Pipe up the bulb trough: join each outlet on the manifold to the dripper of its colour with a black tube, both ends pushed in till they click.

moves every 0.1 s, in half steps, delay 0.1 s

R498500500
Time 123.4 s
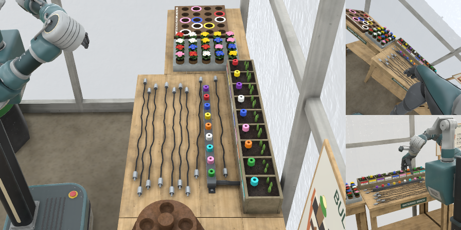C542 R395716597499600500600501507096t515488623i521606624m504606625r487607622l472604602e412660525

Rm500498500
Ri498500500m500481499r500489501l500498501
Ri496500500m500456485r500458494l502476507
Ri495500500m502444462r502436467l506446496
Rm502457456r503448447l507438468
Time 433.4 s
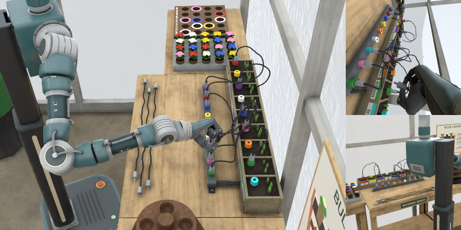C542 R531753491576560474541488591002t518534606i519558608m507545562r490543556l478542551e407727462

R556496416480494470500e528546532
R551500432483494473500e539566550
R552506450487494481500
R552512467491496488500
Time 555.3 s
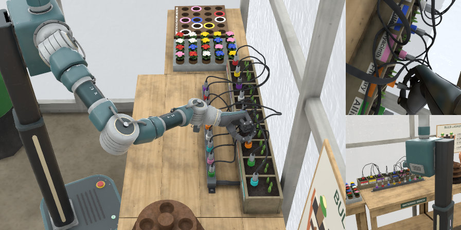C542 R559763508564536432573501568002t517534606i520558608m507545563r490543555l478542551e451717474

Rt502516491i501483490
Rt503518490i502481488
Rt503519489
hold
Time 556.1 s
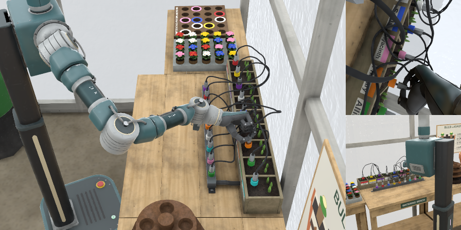C542 R559764508561544434573501568002t517535606i518558608m507545563r490543555l478542551e451716474

R493504504529498526500
R491504504529498528500
R489504507527498526500t503516491
R489504507524500523500
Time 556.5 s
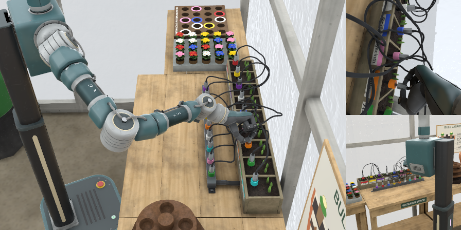C542 R558765508551566445573500568002t517534606i518558609m507545563r490543555l478542551e452710471

R491508506518500516500
R491510504511500510500
R489514505
R490516502
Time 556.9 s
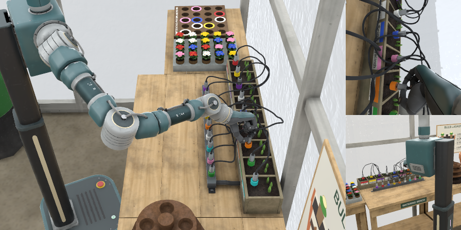C542 R557766509544576453573500568003t516534606i518559609m507545563r490543555l478542551e453707471

R490516502
hold
hold
hold
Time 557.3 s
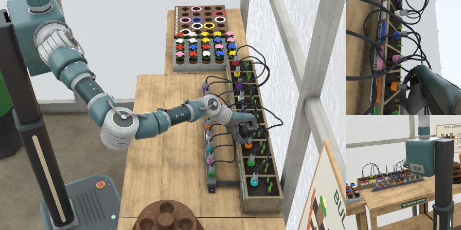C542 R557767509545576453573499568003t516534606i518559610m507545563r490543555l478542551e452708471

R492514502
R490518502500500500500
R490522502502500500500
R490524502502500500500
R490526502502500500500
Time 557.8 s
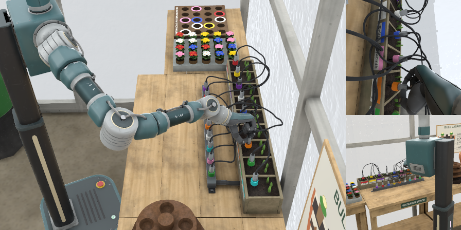C542 R557767509546576454573497568003t516534606i518559609m507545563r490543555l478542551e452708471

R488528503502500500500
R488532503502500500500
R488536503502498501500
R486538503502498501500
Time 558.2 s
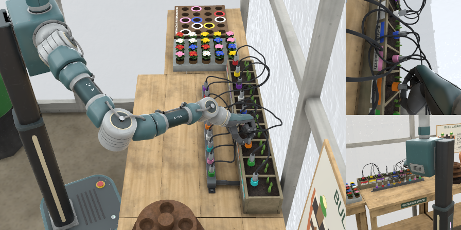C542 R557767509548575455573494568003t515534606i518559609m507545563r490543555l478542551e451709470

R486540503502500501500
hold
hold
R488538503
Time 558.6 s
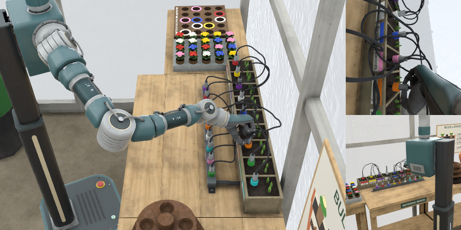C542 R557768509549576457573491568002t514535605i518559610m506545563r490543555l478542551e451709470

hold
R488534503
R493520504
R497502503
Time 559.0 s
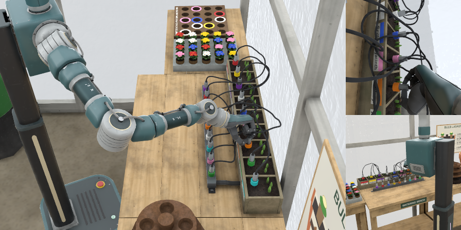C542 R557768509549576457573492568002t514535605i518559610m506545563r490543555l478542551e451709470

R499496502
R499492502
hold
R496492501t504512494i503486491
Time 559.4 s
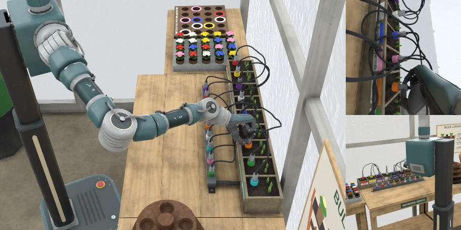C542 R557768509547577456573494568002t515534606i518558610m507545563r490543555l478542551e451708470

Rt503513493i503485490
Rt504515492i504484489
Rt503516491i503482488
hold
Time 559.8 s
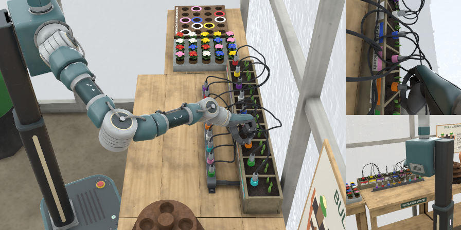C542 R558767509548576456573494568003t516534606i518558610m507545563r490543555l478542551e451708470

hold
R497494503t503515492i503485489m500500501r499500501l500500501
Rt502506497i501494494m500499505r500500503
Rt501497500i499505497m500499509r500497508l501498505
Rt501492500i498509498m500501508r500498506l501497507
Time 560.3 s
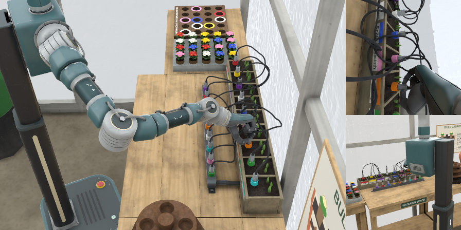C542 R558767509548576456573493568002t516534607i519558610m507544564r490543556l478542551e451708470

Rt501491500i499510499m500501506r500499505
Rt500494500m499500504r500500504l500499504
Rt500499500i500502500m499499506r500500505
Rr500500505
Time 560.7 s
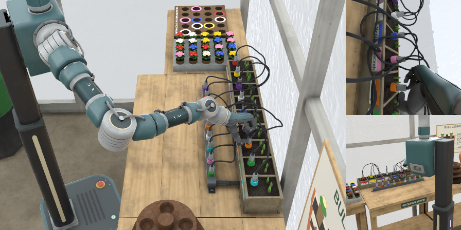C542 R557766509548576457573493568016t517525606i517568607m506544572r490541563l479539558e451708469

R494498501m500500505r500500506
R489490507
R486484512
R484480512m501500500
